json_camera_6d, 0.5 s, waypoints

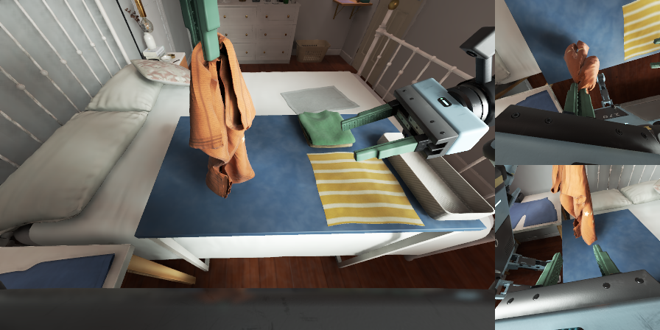R 186 -46 284, -88 26 39, 0 -83 55, 59. L -49 -141 195, 0 63 78, 87 38 -31, 3. Base. Head 0 52. Camera 1231, 0 -62 -78
{"right": {"position": [0.186, -0.046, 0.284], "rotation": [-0.473, -0.489, -0.733, 0.002, -0.832, 0.554], "gripper": 0.059}, "left": {"position": [-0.049, -0.141, 0.195], "rotation": [0.489, -0.679, 0.548, 0.872, 0.381, -0.306], "gripper": 0.003}, "base": [0.000, 0.000, 0.000], "head": [0.000, 0.899]}

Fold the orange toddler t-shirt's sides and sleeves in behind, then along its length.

{"right": {"position": [0.175, -0.055, 0.284], "rotation": [-0.448, -0.503, -0.739, 0.004, -0.828, 0.561], "gripper": 0.042}, "left": {"position": [-0.049, -0.141, 0.195], "rotation": [0.325, -0.736, 0.594, 0.946, 0.253, -0.204], "gripper": 0.004}, "base": [0.000, 0.000, 0.000], "head": [0.000, 0.899]}
